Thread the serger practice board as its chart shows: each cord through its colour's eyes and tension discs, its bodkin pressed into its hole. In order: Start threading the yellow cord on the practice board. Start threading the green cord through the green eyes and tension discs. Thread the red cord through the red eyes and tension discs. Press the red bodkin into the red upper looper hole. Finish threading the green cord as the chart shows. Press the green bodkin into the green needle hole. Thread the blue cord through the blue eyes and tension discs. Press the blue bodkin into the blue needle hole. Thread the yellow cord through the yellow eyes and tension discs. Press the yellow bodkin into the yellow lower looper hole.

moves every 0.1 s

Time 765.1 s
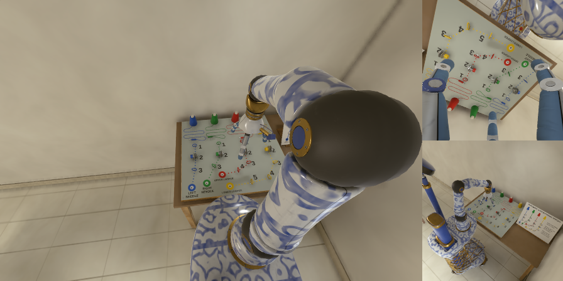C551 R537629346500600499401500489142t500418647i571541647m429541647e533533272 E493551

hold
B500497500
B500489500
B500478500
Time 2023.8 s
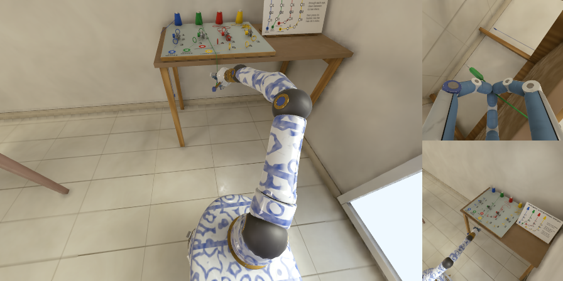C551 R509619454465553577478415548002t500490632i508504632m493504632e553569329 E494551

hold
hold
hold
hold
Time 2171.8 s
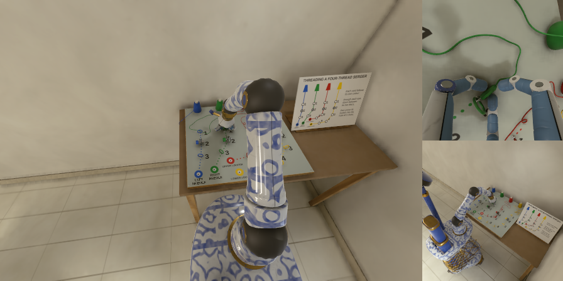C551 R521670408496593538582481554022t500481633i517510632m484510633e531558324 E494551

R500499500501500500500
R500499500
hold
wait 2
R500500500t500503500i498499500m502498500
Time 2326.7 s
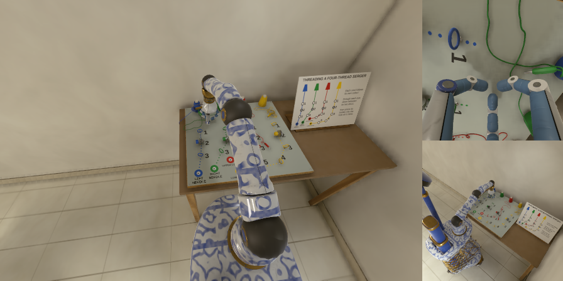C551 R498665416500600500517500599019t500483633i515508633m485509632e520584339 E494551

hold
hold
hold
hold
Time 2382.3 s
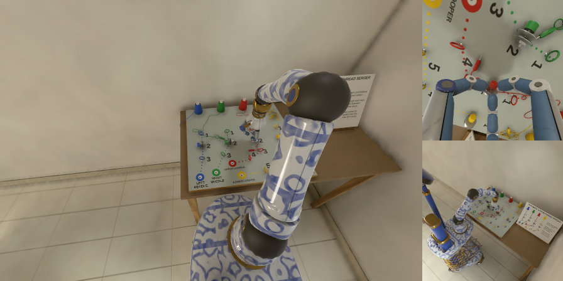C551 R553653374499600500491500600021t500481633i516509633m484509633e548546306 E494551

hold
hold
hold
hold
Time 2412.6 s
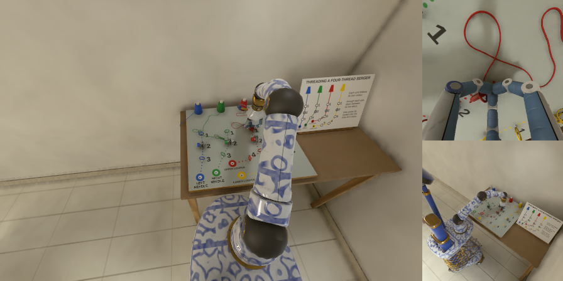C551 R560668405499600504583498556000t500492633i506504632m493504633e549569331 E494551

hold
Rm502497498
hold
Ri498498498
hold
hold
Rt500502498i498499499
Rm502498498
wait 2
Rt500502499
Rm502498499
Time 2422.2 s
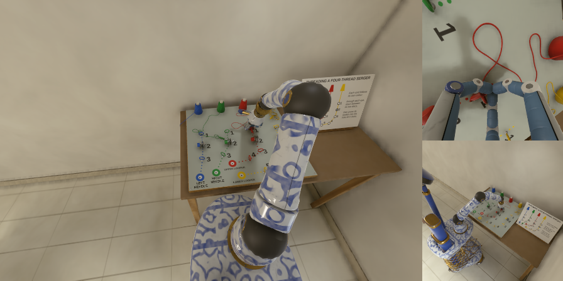C551 R558666405492594532573483567000t500492633i507504633m493504633e555559320 E494551

R501501500505500502500
R502502499504500502500
R502502499504500501500
hold
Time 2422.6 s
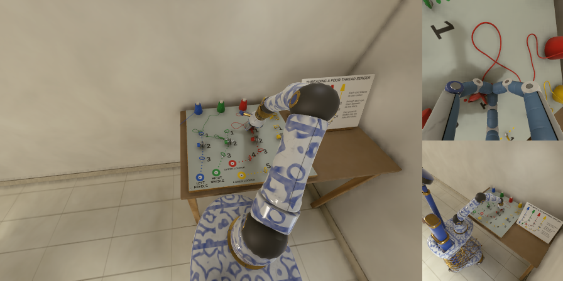C551 R559667405491592538573480566000t500492633i507504633m493504633e558558318 E494551

hold
hold
hold
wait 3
Rt500501499i499499499m502499499
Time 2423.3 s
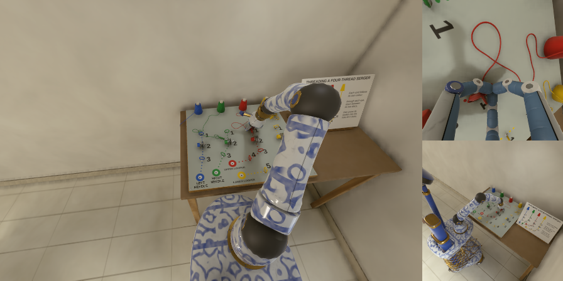C551 R559667405491592539573480565000t500492633i507504633m493504633e559558318 E494551

Rt500500499i500499500m501500500
Rt500495500i505503500m496503500
Rt500494500i505503500m495503500
hold
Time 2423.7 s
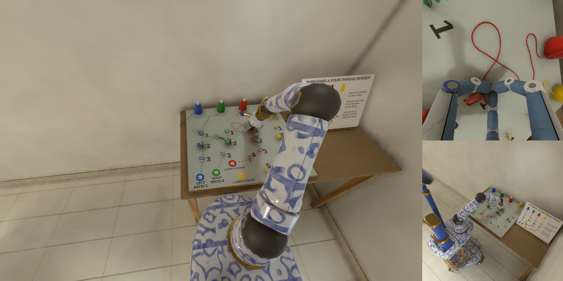C551 R559667405491592539573480565009t500488633i511506632m490506633e559558318 E494551

Rt500496500
hold
hold
hold
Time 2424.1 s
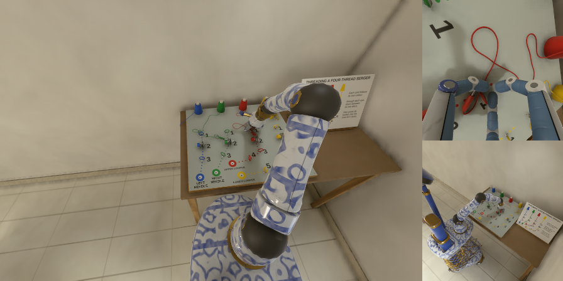C551 R559667405490592539573480565013t500485633i512507633m488507633e559558318 E494551

hold
Rm500500499
Rt500501499
hold
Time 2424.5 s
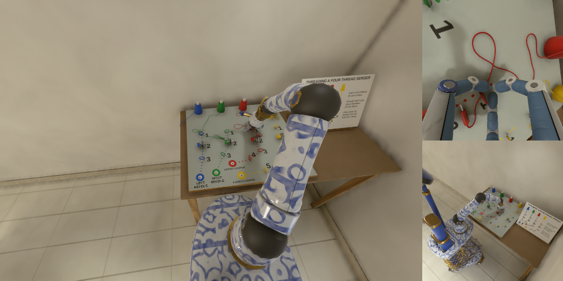C551 R559667405490592539573480565012t500485632i512507633m488507632e559558318 E494551

hold
Rt500501500
hold
hold
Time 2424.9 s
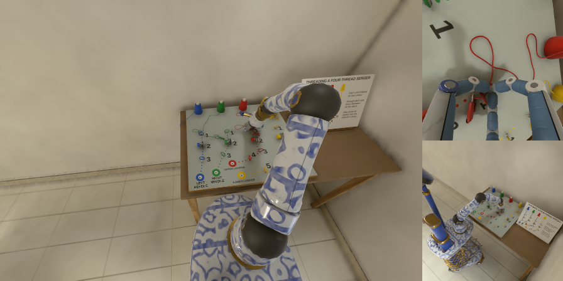C551 R559667405490592539573480565012t500486632i512507633m488507632e559558318 E494551

hold
hold
R500498501
R499497502
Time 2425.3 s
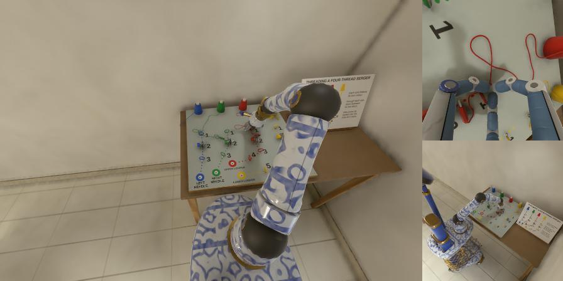C551 R559667405491592539573480565012t500486632i512507633m488507632e559558318 E494551

R499496502
R500496502t500497500i503502500m497502500
R500492502
R500489502t500497500
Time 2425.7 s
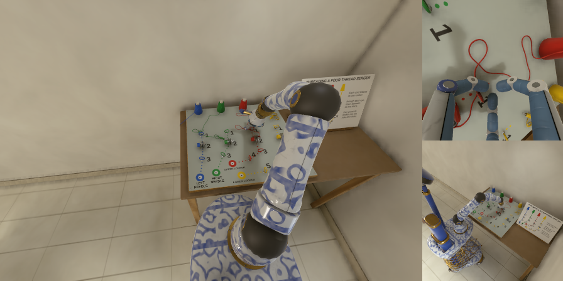C551 R559664406491592539573480565017t500484632i514508633m486508632e558558318 E494551

R500487501
R500488501
R499493501
hold
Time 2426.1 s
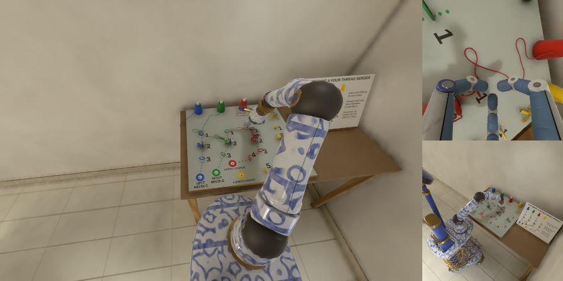C551 R559660407491592539573480565018t500483632i515509633m485509632e557556316 E494551

hold
hold
hold
hold
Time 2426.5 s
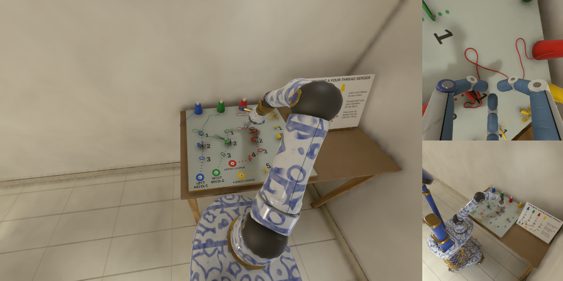C551 R559660407491592539573480565018t500483632i515509633m485509632e557556316 E494551

hold
hold
hold
hold
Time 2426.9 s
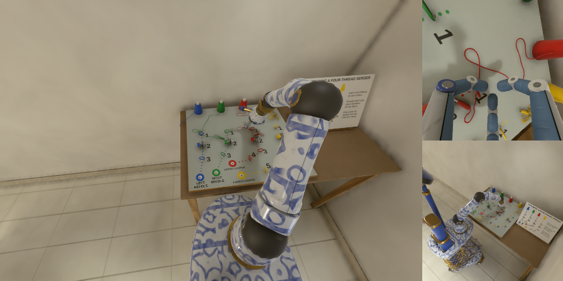C551 R559660407491592539573480565018t500483632i515509633m485509632e557556316 E494551

hold
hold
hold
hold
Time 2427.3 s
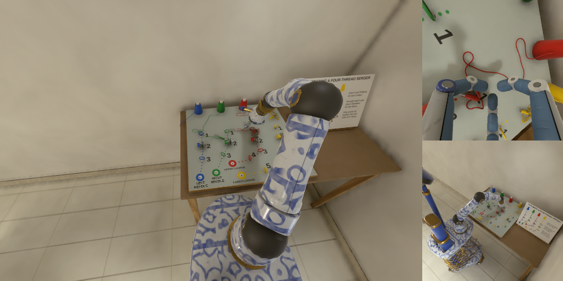C551 R559660407491592539573480565018t500483632i515509633m485509632e557556316 E494551

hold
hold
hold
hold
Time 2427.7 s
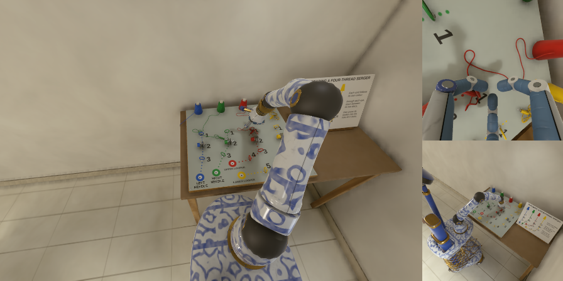C551 R559660407491592539573480565018t500483632i515509633m485509632e557556316 E494551

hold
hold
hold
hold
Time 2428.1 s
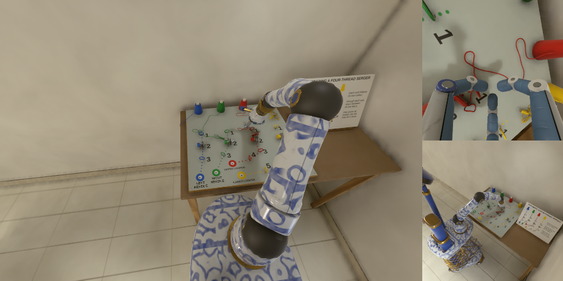C551 R559660407491592539573480565018t500483632i515509633m485509632e557556316 E494551

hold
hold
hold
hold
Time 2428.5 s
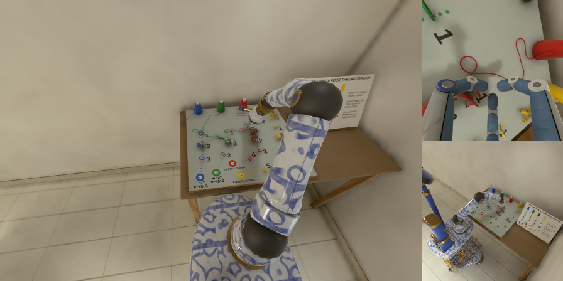C551 R559660407491592539573480565018t500483632i515509633m485509632e557556316 E494551

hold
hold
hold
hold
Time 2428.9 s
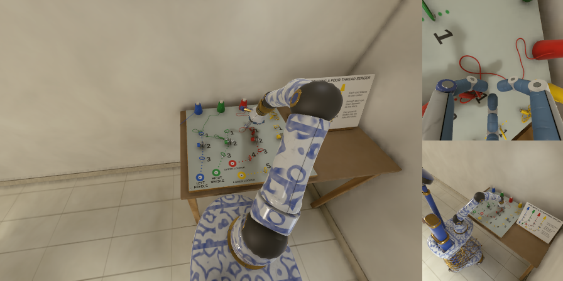C551 R559660407491592539573480565018t500483632i515509633m485509632e557556316 E494551

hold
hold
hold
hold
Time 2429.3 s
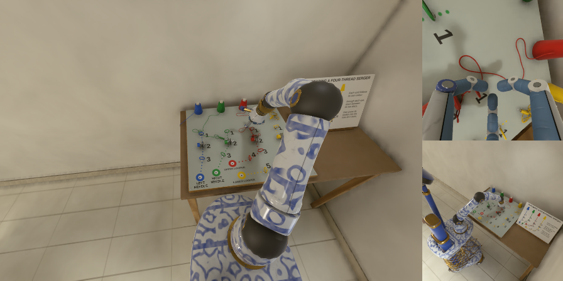C551 R559660407491592539573480565018t500483632i515509633m485509632e557556316 E494551

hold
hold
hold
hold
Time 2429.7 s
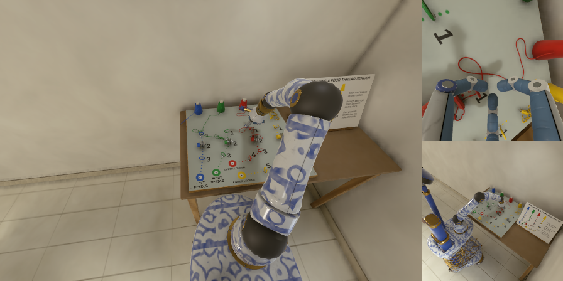C551 R559660407491592539573480565018t500483632i515509633m485509632e557556316 E494551

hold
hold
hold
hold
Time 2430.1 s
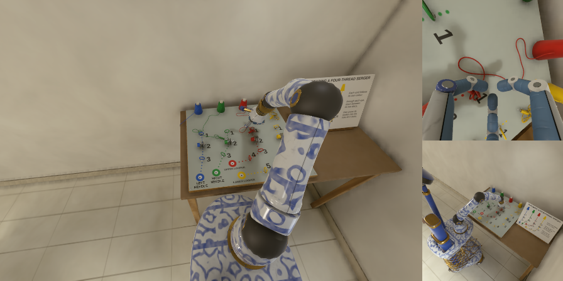C551 R559660407491592539573480565018t500483632i515509633m485509632e557556316 E494551

R502495496497498499500t500499500i501501500m499501500
R503490492493497497500t500496500i503502500m497502500
R504491489489496496500
R506496485486494495500
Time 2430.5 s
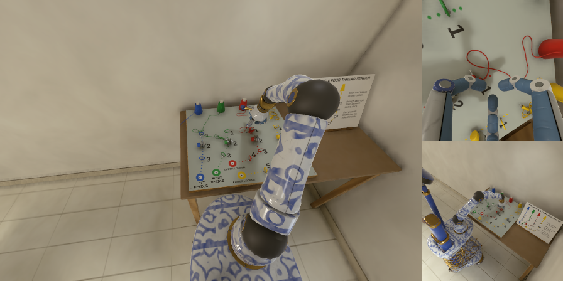C551 R560657402493596527568485571025t500479632i517510633m483510632e555555316 E494551

R507499483484493494500
R506500483484493494500i501500500m499500500
R506501485485494495500
R505502487487495496500
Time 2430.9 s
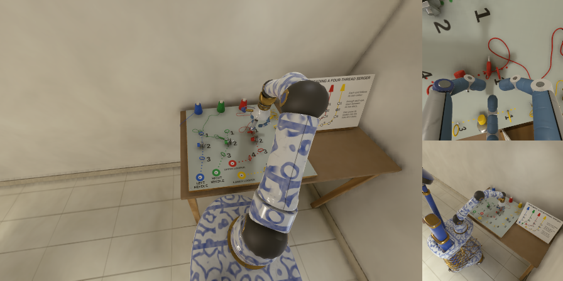C551 R563657395499600505560497580026t500479632i518510633m482510632e552557320 E494551

R504502492492497498500
R501500498497499499500
R500500500
hold
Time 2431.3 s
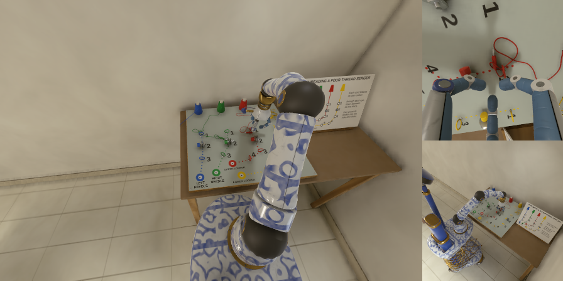C551 R564658393500600500559500581026t500479632i518510633m482510632e552559321 E494551

hold
hold
hold
hold
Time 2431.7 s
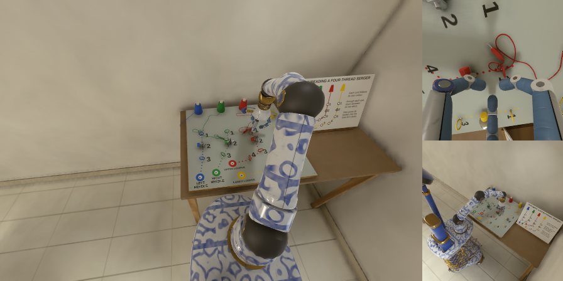C551 R564658393500600500559500581026t500479632i518510633m482510632e552559321 E494551

hold
R493506497507500499500
R487513493514500497500e496482482
R487520491514500497500e495486486
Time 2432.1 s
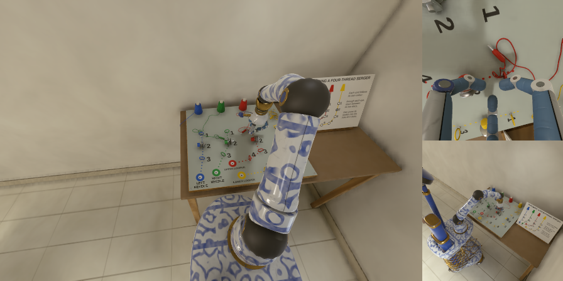C551 R560662392503599513559488580026t500479632i518510633m482510632e551555318 E494551

R490525494511500498500
R494518497506500499500
hold
hold
